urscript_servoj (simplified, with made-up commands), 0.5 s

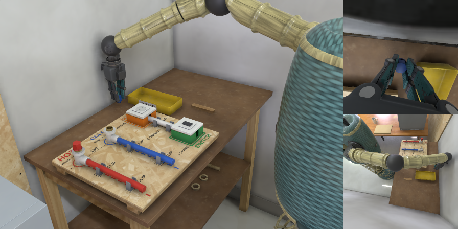R joints 107 17 42 60 -52 -65 40, 968 -184 63, 0 -1 -100, -22 -98 1, 21. Torso joints 616. Base. Camera 10 809 739, 48 -72 -50, -84 -54 -3
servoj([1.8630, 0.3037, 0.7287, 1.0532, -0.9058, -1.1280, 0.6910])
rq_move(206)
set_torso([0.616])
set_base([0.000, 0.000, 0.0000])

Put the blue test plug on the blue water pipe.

servoj([1.9748, 0.3182, 0.7755, 1.1530, -0.9129, -1.2014, 0.5542])
rq_move(255)
set_torso([0.615])
set_base([0.000, 0.000, -0.0002])
